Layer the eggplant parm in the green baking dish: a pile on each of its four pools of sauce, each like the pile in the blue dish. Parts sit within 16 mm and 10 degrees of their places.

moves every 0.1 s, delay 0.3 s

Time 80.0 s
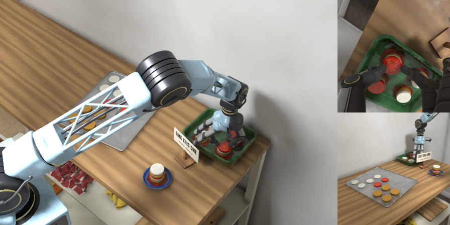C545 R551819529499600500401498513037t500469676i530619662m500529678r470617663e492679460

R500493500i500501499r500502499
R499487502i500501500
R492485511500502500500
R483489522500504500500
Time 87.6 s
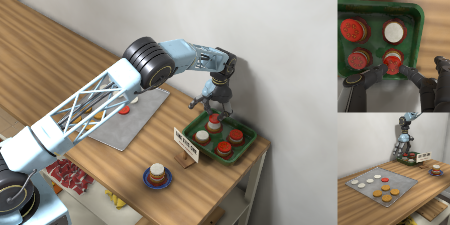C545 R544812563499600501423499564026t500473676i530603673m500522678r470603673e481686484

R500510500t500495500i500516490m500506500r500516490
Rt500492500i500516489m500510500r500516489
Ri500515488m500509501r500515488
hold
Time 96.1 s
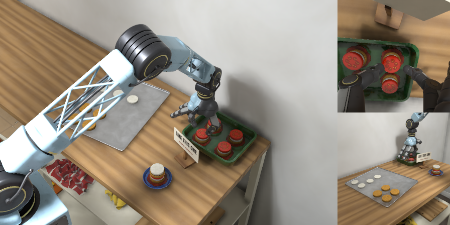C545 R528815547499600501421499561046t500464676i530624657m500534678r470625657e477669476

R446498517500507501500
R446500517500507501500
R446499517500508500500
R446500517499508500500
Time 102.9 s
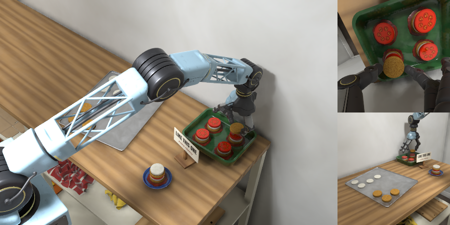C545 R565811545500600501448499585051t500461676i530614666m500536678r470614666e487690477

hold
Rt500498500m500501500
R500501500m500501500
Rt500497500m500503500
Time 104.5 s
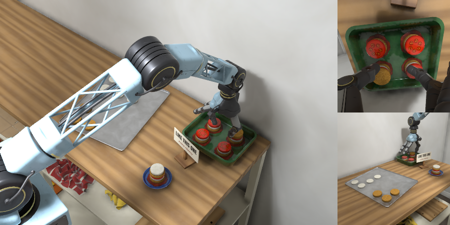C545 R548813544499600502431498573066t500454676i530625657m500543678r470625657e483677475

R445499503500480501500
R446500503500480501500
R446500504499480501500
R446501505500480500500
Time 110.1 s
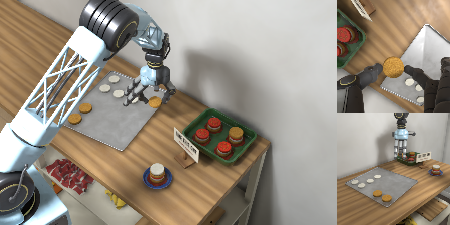C545 R485792561498600500400498498051t500461675i530614666m500535678r470614665e459648477

R553503479500504499500e518511489
R551504477500503499500e519512487
R551504475500503499500e520513485
R551506473500504500500e520515485
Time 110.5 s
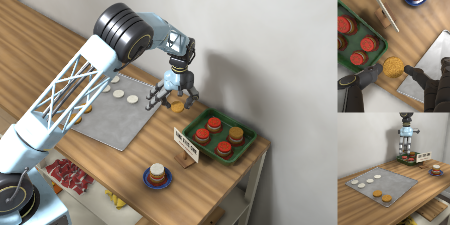C545 R507792554498600500400498502051t500461675i530614666m500535678r470614665e468653471

R549507472500503500500
R547509471500503499500
R546512468500503499500
R541515469
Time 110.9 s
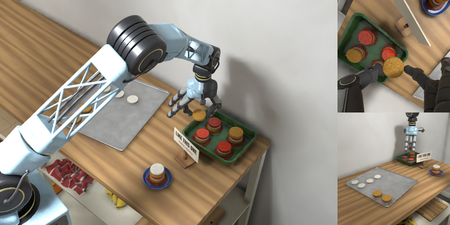C545 R528794544498600500400498507051t500461675i530614666m500535678r470614665e476659466

R530520476500502500500
R518524485500502499500
R507528494
R502528498
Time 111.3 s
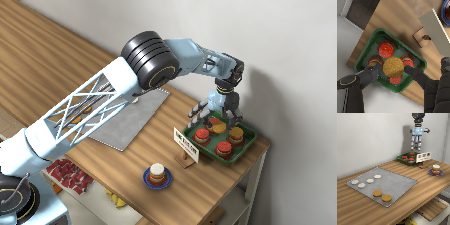C545 R547799532498600500401498511051t500461675i530614666m500535678r470614665e484666460

R500519500
hold
hold
hold
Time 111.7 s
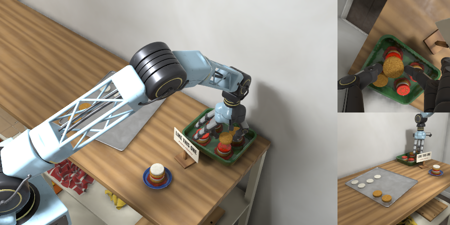C545 R552809528499600500401499513051t500461675i530614666m500535678r470614665e489673460

R500512501
R499523501t500502500m500498500
R499521501t500501500m500499500
R500510500t500499500m500501500
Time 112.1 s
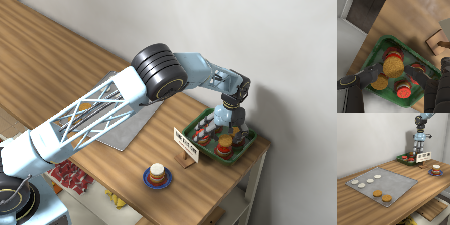C545 R552811528499600500401499513051t500461675i530614666m500535678r470614665e489674460

hold
Rt500498500m500501500
Rm500501500
Rt500496500m500503500
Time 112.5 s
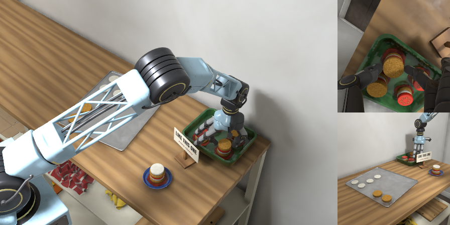C545 R552818529499600500401499513052t500461676i530614666m500536678r470614665e490678461

Rt500494500i500504497m500506500r500503498
R500494500i500507494m500506500r500507495
R499487500t500497500i500508493r500508494
R495482508500499500500t500499500i500507494r500507494
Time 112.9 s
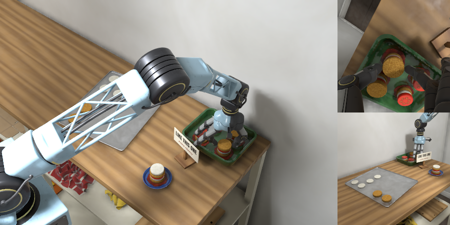C545 R552818529499600500401499513056t500459676i530614666m500538678r470614665e490678461

R488484520500498500500
R479488534500496500500i500503498
R471491543500495500500r500502499
R465492547500495500500
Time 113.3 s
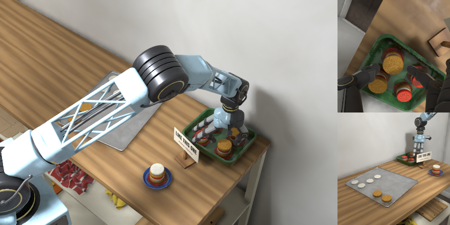C545 R551814529499600500401499512066t500454675i530622659m500543678r470622660e489675461

R462494547500495500500
R460496545500495500500
R458497542500495501500r500502498
R456498540500495501500r500502498
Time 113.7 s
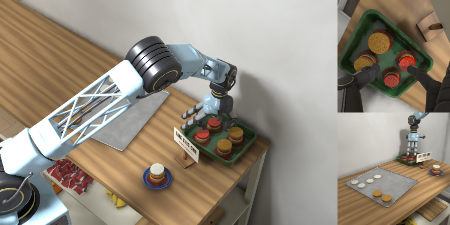C545 R540810545499600500400499506066t500454675i530625657m500543678r470625657e484674470

R454498538500494500500
R452499536500494500500
R451499534500494500500r500503497
R450500531500494500500
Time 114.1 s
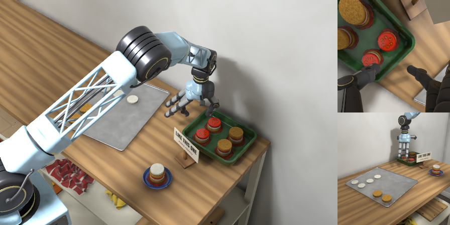C545 R523809562498600500400498499066t500454675i530625657m500543678r470623659e477673480

R448500529501494500500
R446500526501493500500
R445500524500493500500
R444502520500494501500
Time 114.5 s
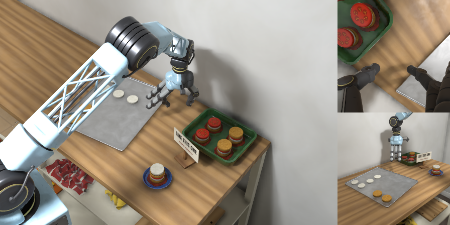C545 R503808576499600500400499490066t500454675i530625657m500543678r470622659e469672489

R443502518500494501500
R443503514500494500500
R442503512500494500500
R440504509500494500500
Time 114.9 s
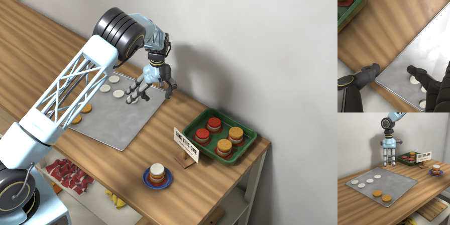C545 R481809586499600500402499481066t500454675i530625657m500543678r470622659e460669496

R441504507500494501500
R441505504500494501500
R441506501500494500500
R441507499500494500500
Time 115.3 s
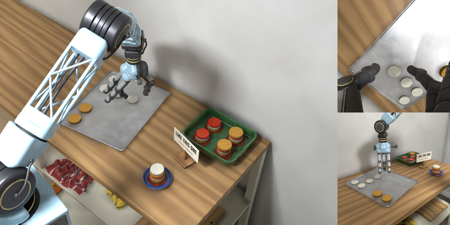C545 R457810591499600500404499473066t500454675i530625657m500543678r470622659e450667502

R440508497500495500500e470494513
R442510495500495501500e470495513
R442511494500495501500e471497513
R450513495500496500500e476502513
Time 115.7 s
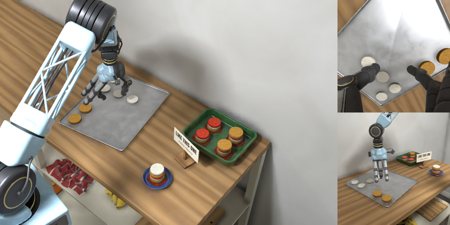C545 R433813591499600500406499465066t500454675i530625657m500543678r470622659e439664508

R460515498500496500500e480506512
R476512499
R489505500
hold
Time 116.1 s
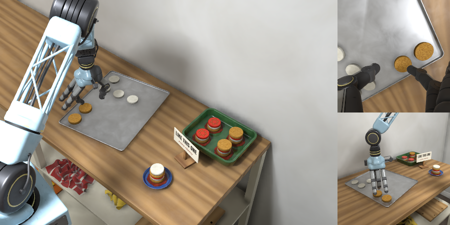C545 R410817589499600500409499459066t500454675i530625657m500543678r470622659e427663513

hold
R500512499
R500523498t500501500m500498500r500502498
R500523498t500505500m500495500
